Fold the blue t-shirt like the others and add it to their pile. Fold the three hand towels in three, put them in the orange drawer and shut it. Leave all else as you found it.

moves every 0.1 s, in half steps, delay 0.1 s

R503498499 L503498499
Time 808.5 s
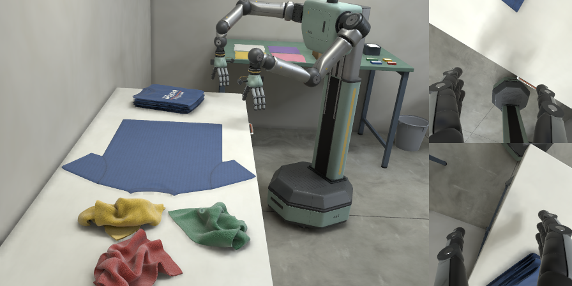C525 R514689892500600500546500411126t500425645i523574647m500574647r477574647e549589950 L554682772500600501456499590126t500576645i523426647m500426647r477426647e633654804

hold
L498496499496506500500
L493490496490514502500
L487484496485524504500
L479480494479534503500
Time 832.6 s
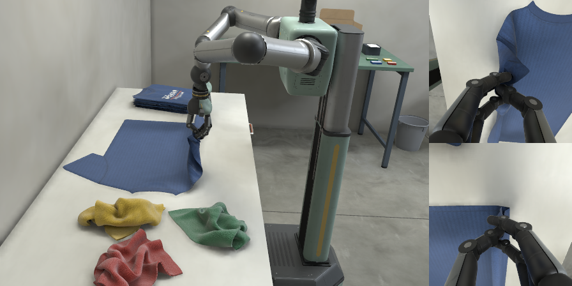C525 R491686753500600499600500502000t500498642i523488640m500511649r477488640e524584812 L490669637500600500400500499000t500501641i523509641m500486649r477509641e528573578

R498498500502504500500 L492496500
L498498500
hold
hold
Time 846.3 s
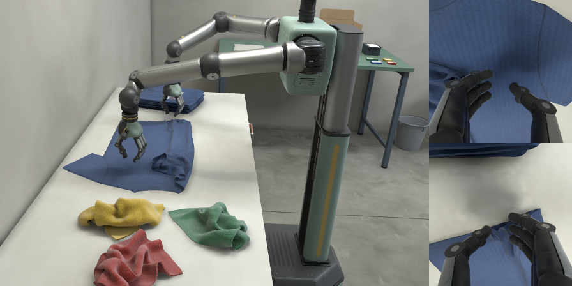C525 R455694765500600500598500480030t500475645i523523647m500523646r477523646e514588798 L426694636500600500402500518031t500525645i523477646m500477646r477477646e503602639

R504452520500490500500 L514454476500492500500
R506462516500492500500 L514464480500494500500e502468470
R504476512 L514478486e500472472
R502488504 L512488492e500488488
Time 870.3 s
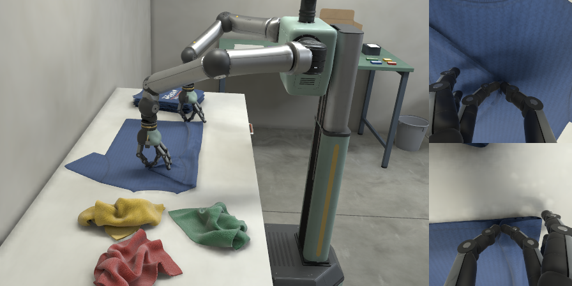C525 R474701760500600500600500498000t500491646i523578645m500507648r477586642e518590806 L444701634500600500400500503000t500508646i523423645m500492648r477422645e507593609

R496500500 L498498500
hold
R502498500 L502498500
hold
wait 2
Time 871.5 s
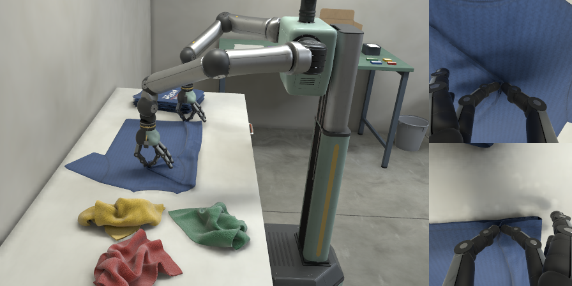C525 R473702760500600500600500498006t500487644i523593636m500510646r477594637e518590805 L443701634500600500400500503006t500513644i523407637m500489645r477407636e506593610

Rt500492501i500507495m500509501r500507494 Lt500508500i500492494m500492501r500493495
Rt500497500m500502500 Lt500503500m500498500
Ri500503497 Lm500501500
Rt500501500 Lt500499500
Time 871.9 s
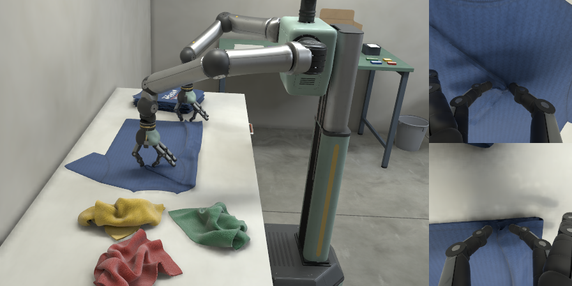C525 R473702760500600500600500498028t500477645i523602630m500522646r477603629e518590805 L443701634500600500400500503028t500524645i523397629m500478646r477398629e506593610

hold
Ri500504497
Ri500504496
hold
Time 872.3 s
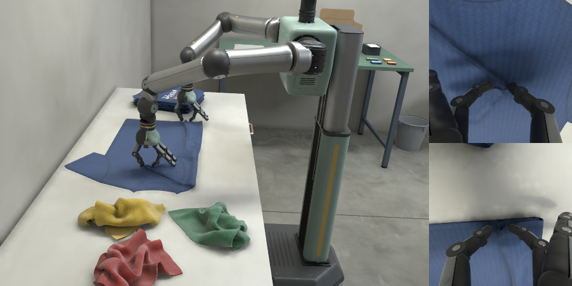C525 R473702760500600500600500498027t500477645i523601631m500522646r477603629e518590805 L443701634500600500400500503026t500523645i523397629m500479646r477397629e506593610

Ri500501499
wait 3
R502496500
R502484500 L502490500
R500470500e498480494 L502482500
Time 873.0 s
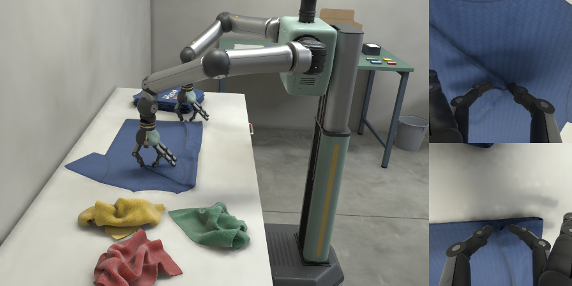C525 R473701760500600500600500498026t500477645i523603629m500521646r477603629e518590805 L443701634500600500400500503026t500523645i523397629m500479646r477397629e506593610

R496458500 L500474502
R490450500 L500468502
R482452502 L500464500
R474460502 L498464496
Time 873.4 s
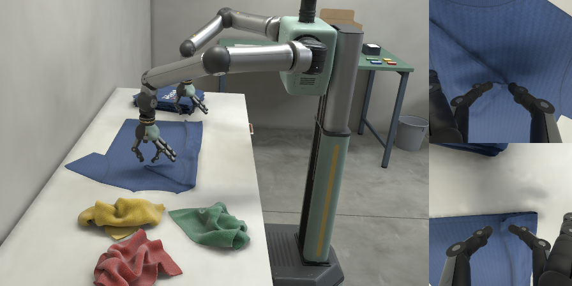C525 R471692760500600500600500498026t500478645i523603629m500521646r477603629e519585806 L443695634500600500400500503026t500523645i523397629m500479646r477397629e506590610

R466466502 L498466494
R456470502 L498466492
R446474500 L498466488
R440480500 L498470486
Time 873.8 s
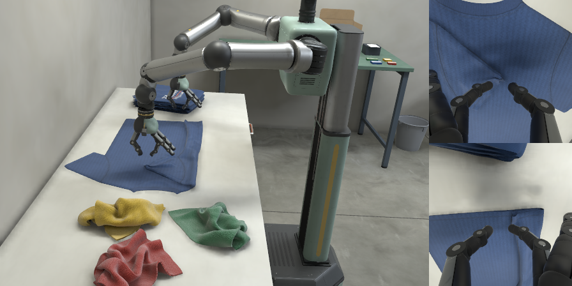C525 R463685761500600500600500498026t500478645i523603629m500521646r477603629e517581803 L442688633500600500400500503026t500523645i523397629m500479646r477397629e507586609

R448488500 L498476486
R460494502 L500482488
R480496502 L502488492500498500500
L504494498
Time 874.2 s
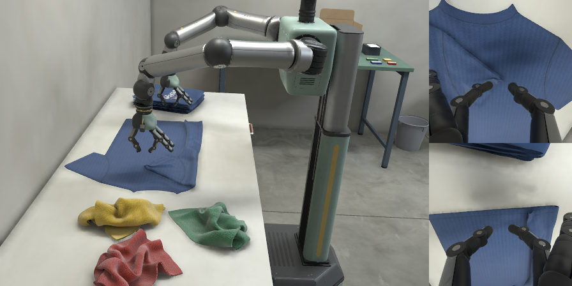C525 R452683762500600500600500498026t500478645i523603629m500521646r477603629e512581795 L441684630500600500400500503026t500523645i523397629m500479646r477397629e508584608

R502498500500500502500
hold
R502498500
hold
B502501498
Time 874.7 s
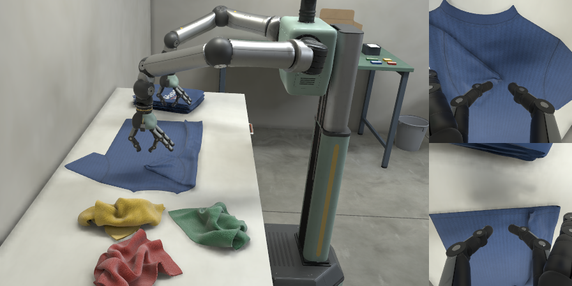C525 R451683762500600500600500498026t500478645i523603629m500521646r477603629e512581794 L441683630500600500400500502026t500523645i523397629m500479646r477397629e508583607

B509503493
B518505486
B527507478
B535508472
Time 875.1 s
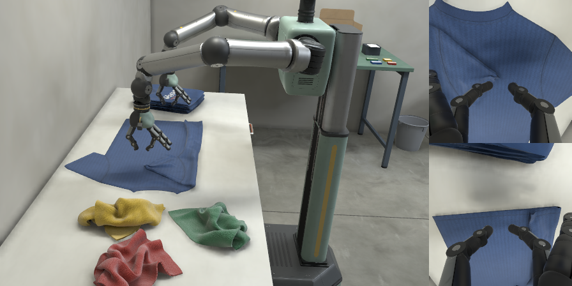C525 R450683764499600500600501496026t500478645i523603629m500521646r477603629e510582795 L436683633499600500400499504026t500523645i523397629m500479646r477397629e502583609

B541509467
B545510464
B547511463
B547511463
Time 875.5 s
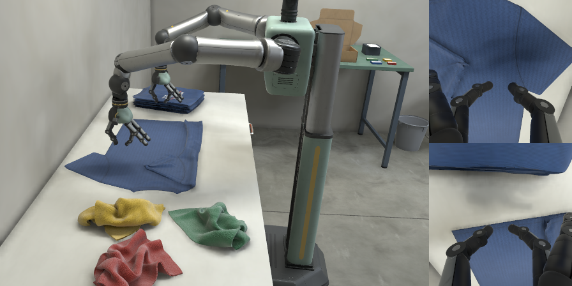C525 R439684775500600500599500486026t500478645i523603629m500521646r477603629e503582800 L413684646500600500401500514026t500523645i523397629m500479646r477397629e477584616

B545511464
B541510467
B534508472
B527506478
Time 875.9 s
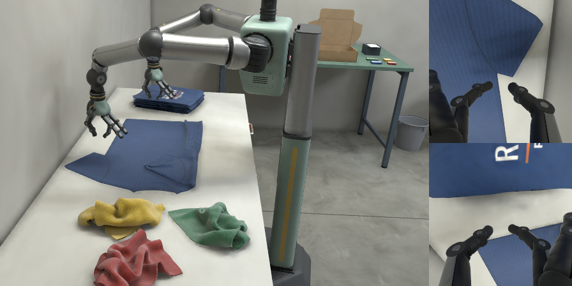C525 R429684788500600500597500476026t500478645i523603629m500521646r477603629e496581807 L389684663500600500403500524026t500523645i523397629m500479646r477397629e449583626

B518504485
B509502493
hold
hold
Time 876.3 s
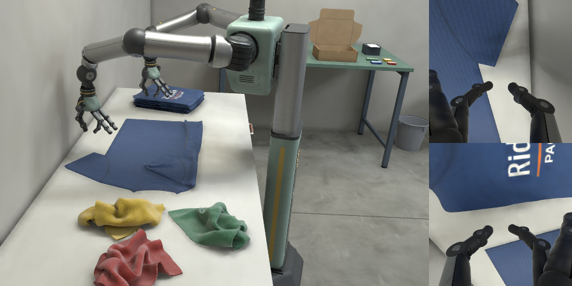C525 R425683795500600500596500471026t500478645i523603629m500521646r477603629e493581811 L379684672500600500404500529026t500523645i523397629m500479646r477397629e438583631

hold
hold
hold
hold
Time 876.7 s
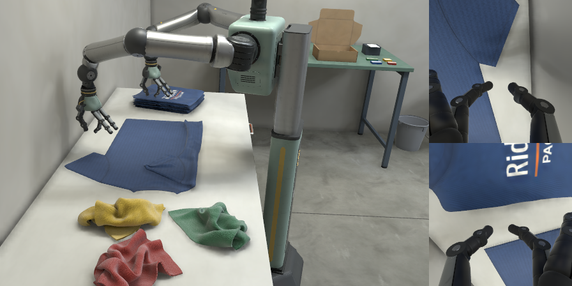C525 R425683795500600500596500471026t500478645i523603629m500521646r477603629e492581810 L380683671499600500404500529026t500523645i523397629m500479646r477397629e438583632

hold
hold
R501498496t500501500m500499500 L505498496500496500500
R497498490500502500500t500503500i500499501m500495499r500499501 L505498495501492502500t500497499i500502501m500505499r500501501
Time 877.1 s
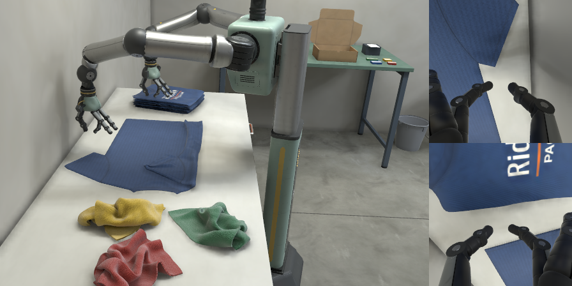C525 R425683795500600500596500471026t500478645i523603629m500521646r477603629e492581810 L379683671500600500404500529026t500523645i523397629m500479646r477397629e438583631

R496500487500504500500t500501500i500500499m500499500r500499500 L505500490501486502500t500499500i500501500m500501500r500500499
R495500483500506500500t500502499i500499500m500496499 L506500486502482501500t500497499m500504499r500501500
R492498479500508500500t500499501i500501499m500501501r500501499 L509500481503478503500t500500501i500498499m500499500r500499499
R489498476500508500500r500504496 L509498481503474503500i500499500r500499499
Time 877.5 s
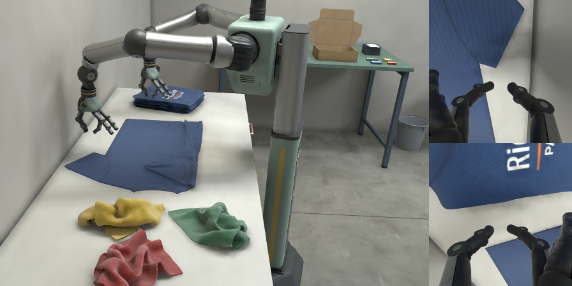C525 R424684793500600500595500468022t500479644i523601630m500519646r477600631e491582809 L380684670499600500402499519023t500521644i523399630m500481646r477399630e438584628

R488500474500508500500t500499501i500501500r500504496 L509500479503468503500i500499500m500498501
R488502472500508500500m500501500 L507502475501466504500
R485504471500510500500r500504497 L506502476504464505500
R485502471501510502500 L505502474504464505500
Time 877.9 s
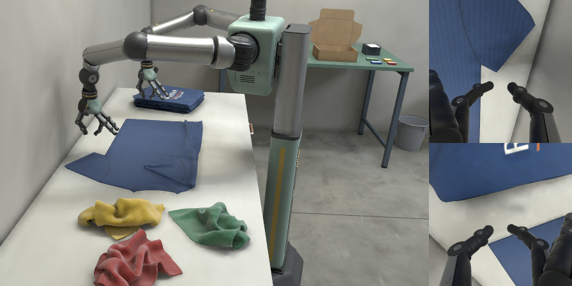C525 R421684787500600500593500463024t500478645i523603628m500520647r477600632e488583805 L381684665496600501400496497024t500522645i523397629m500480647r477398629e439585621

R485502471501510502500 L503502474503464503500
R485504471500510500500r500501499 L504502476503464503500
R485506471500510500500 L502502477504464505500
R486504473500510500500 L499504475502464506500
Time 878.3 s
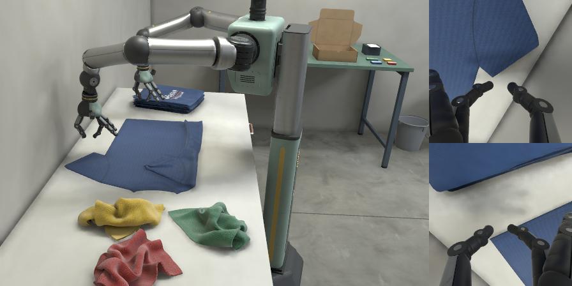C525 R417685781500600500590500455024t500478645i523603629m500520647r477603628e484585800 L381685660492600502405493469024t500522645i523398630m500480647r477398629e441587613

R486504473500510500500 L500504477501466504500
R484504471500512500500 L500504479503466503500
R481506470500512500500 L498504478504464505500
R481508468501510502500 L498506478504464505500
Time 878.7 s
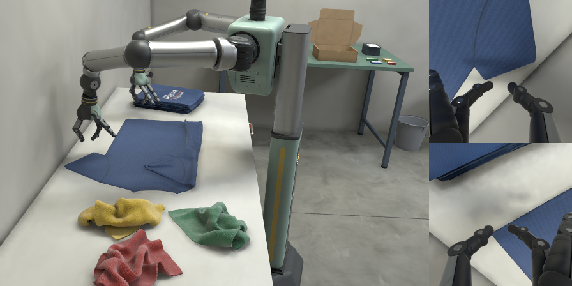C525 R413686775500600500586500448024t500478645i523603629m500520647r477603629e480587793 L380686655489599501417491445024t500522645i523398630m500480647r477398629e443589609

R481510468501510502500 L496506478503464503500
R481510468500512500500 L493506477505464503500
R481510470500512500500 L492506479505464503500
R482512472500510500500 L491508477505464503500e502508499
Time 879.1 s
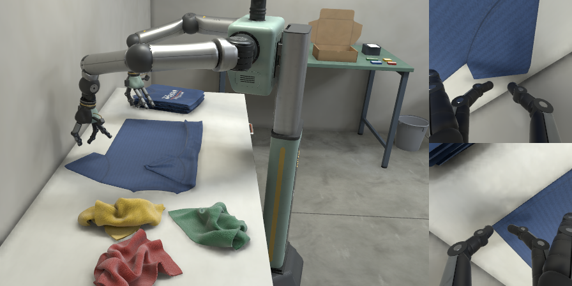C525 R408689768500600500581500441024t500478645i523603629m500520647r477603629e476591785 L378688649485599501435491424024t500522645i523398630m500480647r477398629e444591605

R485516475501510502500 L489510476507464502500e500508500
R488516480501512502500 L487512475507466502500
R494516487500512500500 L485514477505466503500
R498518492500510500500 L484516480505466503500
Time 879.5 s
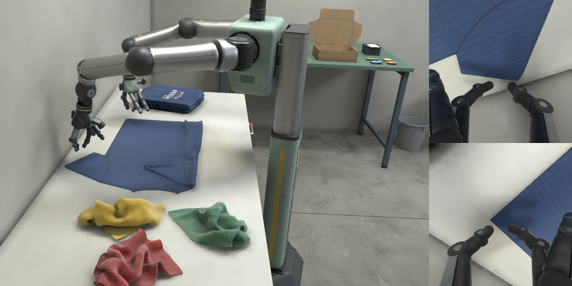C525 R403692762500600500576500435024t500478645i523603629m500520647r477603629e473595775 L375691644484599501458494410024t500522645i523398630m500480647r477398629e445593603

R501518496501508502500 L485518484505468503500
R504520501501508502500 L485520485504472501500
R505520503498506501500 L488524489504476501500
R504518501498504501500 L490526493502480501500
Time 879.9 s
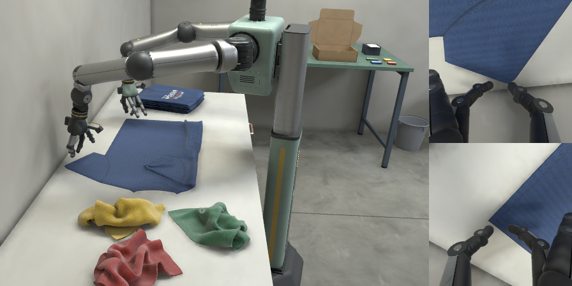C525 R402697761500600500570500429024t500478645i523603629m500520647r477603629e472600771 L371696640483599501483498401024t500522645i523398630m500480647r477398629e444598605

R504514501500504500500 L492522494502484501500
R506510500 L495516495502488501500
hold
L502500501
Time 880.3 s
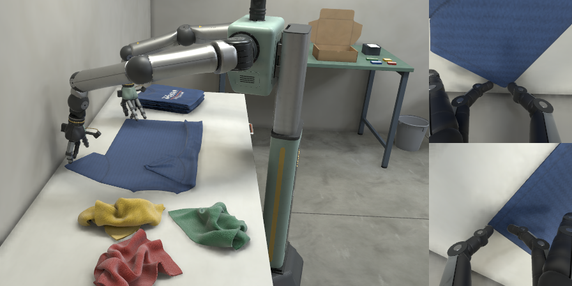C525 R402700761500600500569500427024t500478645i523603629m500520647r477603629e472602770 L369701638483598501493500400024t500522645i523398630m500480647r477398629e444601607

hold
R505498503
hold
hold
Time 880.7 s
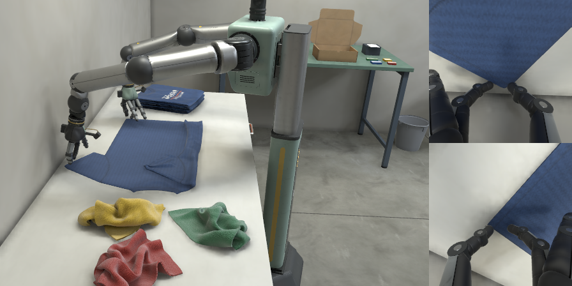C525 R402700761500600500569500427024t500478645i523603629m500520647r477603629e472602770 L369701638482598501494500400024t500522645i523398630m500480647r477398629e444601607

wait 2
R509498502 L505496503
R509498504
R509496504 L505496503
hold
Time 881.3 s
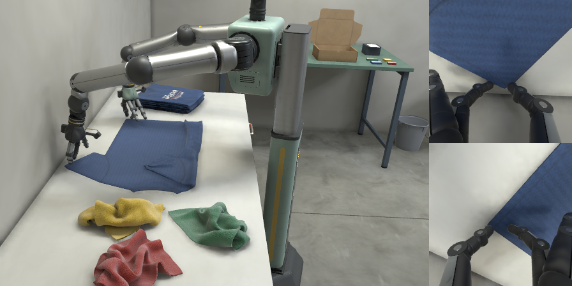C525 R403700761500600500569500427024t500478645i523603629m500520647r477603629e472601771 L369701639482598501494500400024t500522645i523398630m500480647r477398629e444601607

hold
R504502501 L502500499
R504506501 L500504500
R504510499 L500506500
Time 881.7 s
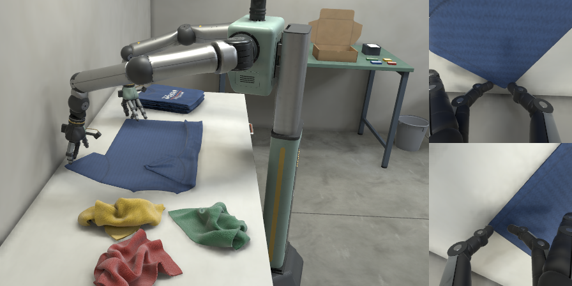C525 R403700761500600500569500427024t500478645i523603629m500520647r477603629e472601771 L369701639482598501494500400024t500522645i523398630m500480647r477398629e444601607

R504512499 L500508500
R504512501 L500510500
R504510501 L501510502
R504508499 L501506502
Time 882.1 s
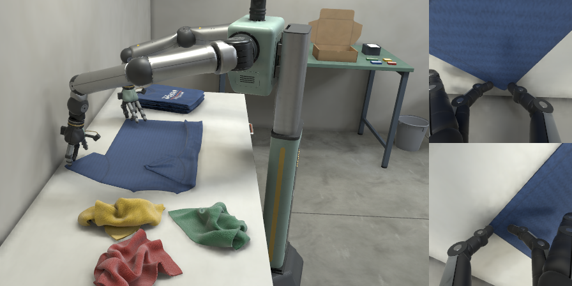C525 R402703761500600500569500428024t500478645i523603629m500520647r477603629e472604769 L368703638482598501494500400024t500522645i523398630m500480647r477398629e443602608

R506506498 L500504500
R506504500 L502502499
hold
hold
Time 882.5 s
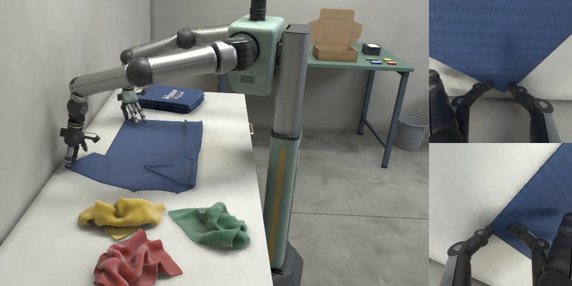C525 R402704761500600500569500427024t500479645i523603629m500520646r477603629e472605767 L368705638482598501494500400024t500522645i523398630m500480647r477398629e443603609

Rt500499500
R508504500 Lm500501500
hold
L502500501
Rt500499500
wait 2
R508504500t500503500m500497500 L502500499t500495500m500504500
R510504499t500504500m500496500 L502502499t500494499m500505500
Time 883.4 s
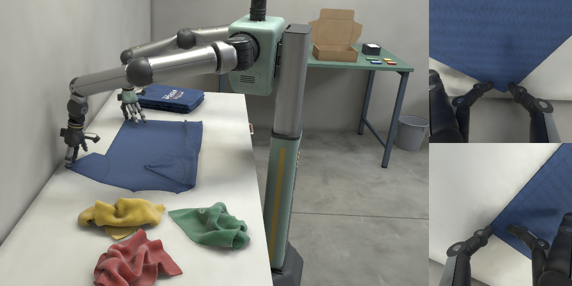C525 R402704761500600500569500427024t500479644i523603629m500520646r477603629e472605767 L368705638482598501494500400023t500522645i523398630m500480647r477398629e443603609

Lt500494499m500505500
R510502499t500504501m500496501 Lt500494499m500505500
R510502497t500503501m500496501 Lt500495500m500504500
R510502497t500504501m500496501 Lt500495500m500504500
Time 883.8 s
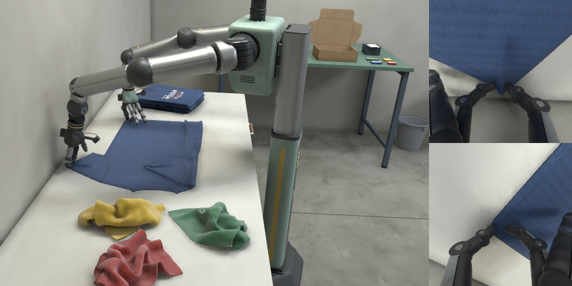C525 R403704760500600500569500428015t500482645i523603629m500515646r477603629e472605768 L368705638482598501494500400011t500515645i523398630m500486646r477398629e443604609

R510504499t500505500m500495500 Lt500496500m500504500
R510504499t500505500m500495500 Lt500495500
R510504499t500505500m500494500 Lt500495500m500504501
R510502499t500505500m500495500
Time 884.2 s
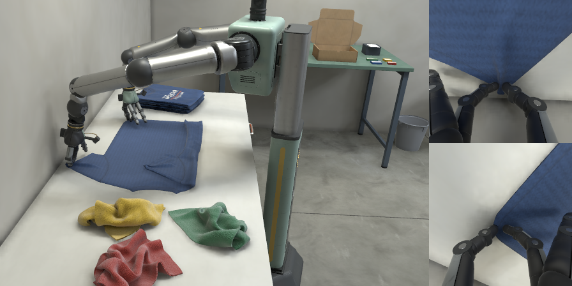C525 R403704759500600500569500428006t500487645i523603629m500511647r477603629e472604769 L368705638482598501494500400003t500511645i523398630m500490646r477398629e443604609

Rt500505500m500495500 Lt500495500m500504500
Rt500505500m500495500 Lt500494500m500505500
Rt500505500m500495500 Lm500501500
Rt500505500m500494500 Lt500493497i500501500m500510496r500501501
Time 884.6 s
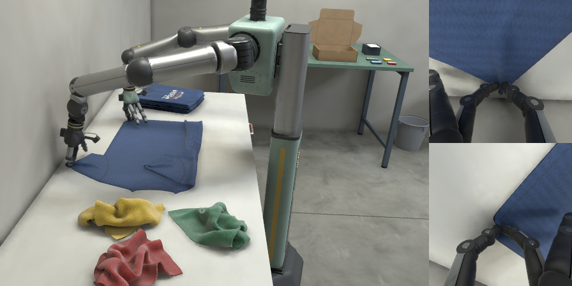C525 R404704759500600500569500428000t500492645i523603629m500506647r477603629e472604770 L368705638482598501494500400000t500509646i523398630m500491647r477398629e443604609

R505504503t500505500m500494499 Lt500486493i500503503m500520490r500503503
Rt500503498m500494497 Lt500482490i500506505m500528485r500506505
Rt500510495i500498502m500484492r500496504 Li500507505m500527486r500506505
Rt500515492i500494505m500475486r500494505 Li500507505r500506505
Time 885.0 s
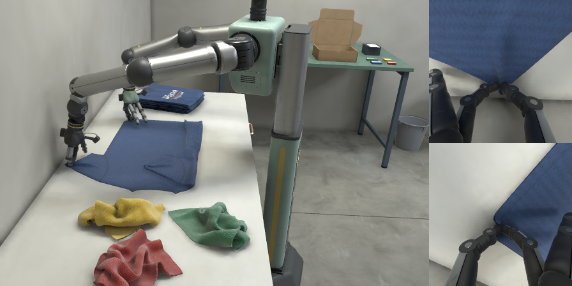C525 R404704759500600500569500428000t500494645i523602629m500506648r477603629e472604770 L368705638482598501494500400000t500508646i523404635m500491647r477402633e443604610

Rt500517491i500492506m500472484r500494505 Li500507505r500506505
Ri500493506r500494505 Li500507504r500507505
Ri500494505r500494505 Li500507504r500507504
Ri500493505r500494505 Li500506504r500507504
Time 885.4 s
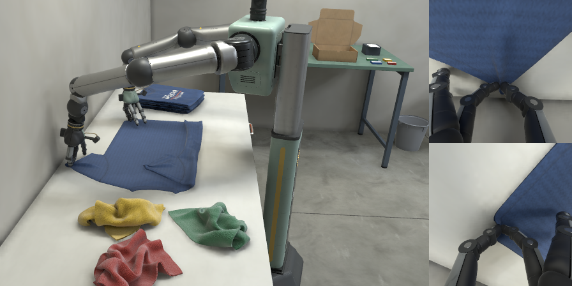C525 R404704759500600500569500428000t500494645i523595636m500505647r477596635e472604770 L368705638482598501494500400000t500508646i523413641m500491647r477410639e443604610

R507496502i500494504r500493505 L507496502i500507504r500507504
R511488501 L509490502r500507504
R513482501500498500500i500496502 L513480502i500502501r500507504
R515480500500496500500i500495503r500498501 L519470501t500486493i500502501m500520491r500507503
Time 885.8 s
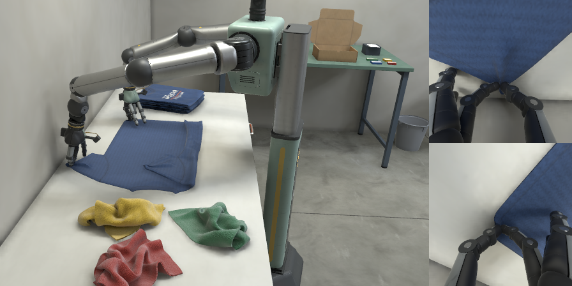C525 R404702759500600500569500428000t500494645i523588640m500505648r477589640e473602773 L369703638483598501494500400000t500508646i523419644m500491647r477418643e444602607

R517480501500492500500i500495503r500498501 L523466500t500490496i500502501m500514495
R515482502500490500500i500495503r500498501 L525470499
R513486502500488500500r500497502 L523474502i500501500m500514494
R513490502500488500500i500498501r500496502 L524474504
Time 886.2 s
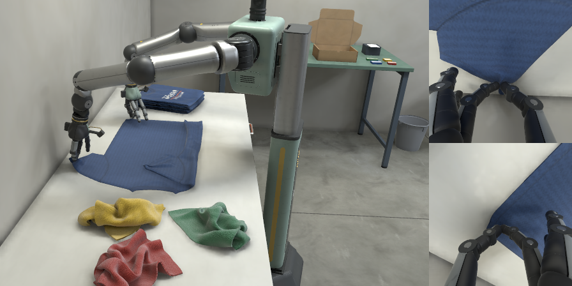C525 R407699759500600500574500433000t500494645i523583643m500505648r477587641e474599777 L373697638482598501494500400000t500509646i523421645m500491647r477423645e446599601

R511492503500488500500t500506497m500489494r500497501 L526476503t500490495i500501500
R511494503500490500500i500503498r500502499 L527478501i500502500
R509496502500492500500i500502499m500490495r500499500 L523482500
R507496502500494500500t500504498i500499500m500491496r500496502 L517484501
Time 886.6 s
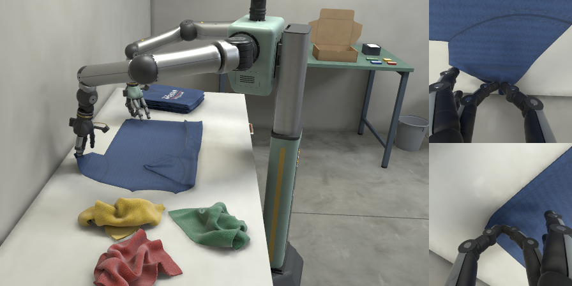C525 R408698759500600500579500438000t500494645i523583643m500506647r477586642e474597780 L378693638482598501494500400000t500509646i523422645m500491647r477423645e448597597

Rt500502499i500500499m500495498r500501499 L511492501
Ri500505497r500505497
Ri500509495r500508495
Rt500502498i500509495m500495497r500507495
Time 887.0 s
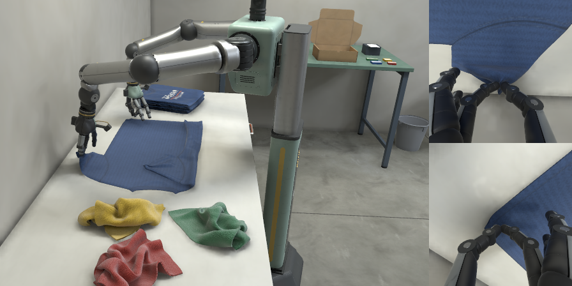C525 R408698760500600500580500440000t500493645i523585642m500507648r477586641e474597780 L379692638482598501494500400000t500509646i523423645m500491647r477423645e449597596

Rr500506496
Ri500503498
Ri500501499r500501500
R502500499
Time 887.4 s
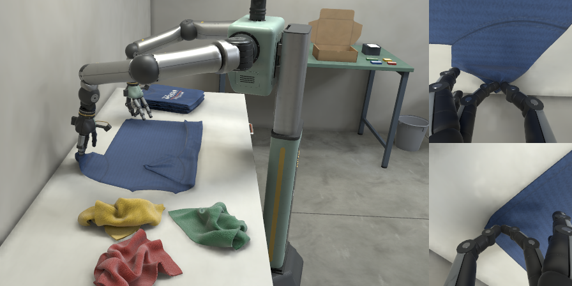C525 R409698760500600500580500440000t500493644i523592638m500506647r477593637e474597780 L379692638482598501494500400000t500509646i523423645m500491647r477423645e449597596

Ri500499500r500498501
hold
hold
hold
Rt500502499
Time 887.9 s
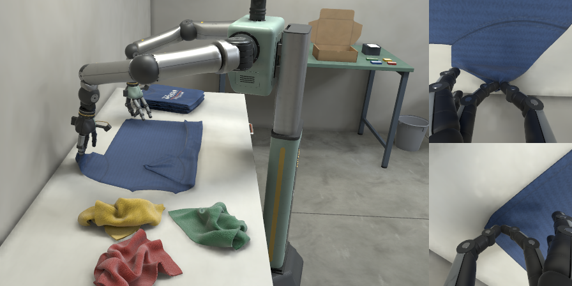C525 R408698759500600500580500440000t500493644i523591638m500506647r477591638e474597780 L379692638482598501494500400000t500509646i523423645m500491647r477423645e449597596

hold
Ri500500501
hold
Rm500496498
